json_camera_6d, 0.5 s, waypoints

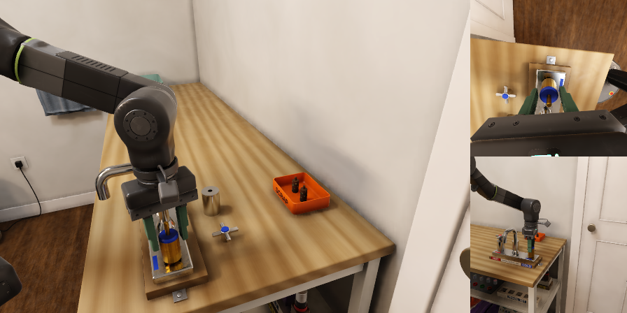R -118 144 529, 4 90 44, -87 25 -43, 43. Camera 1262, -5 -90 -44
{"arm": {"position": [-0.118, 0.144, 0.529], "rotation": [0.496, 0.362, -0.789, -0.867, 0.253, -0.429], "gripper": 0.043}}

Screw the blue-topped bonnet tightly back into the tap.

{"arm": {"position": [-0.118, 0.145, 0.528], "rotation": [0.869, 0.182, -0.460, -0.492, 0.406, -0.770], "gripper": 0.003}}
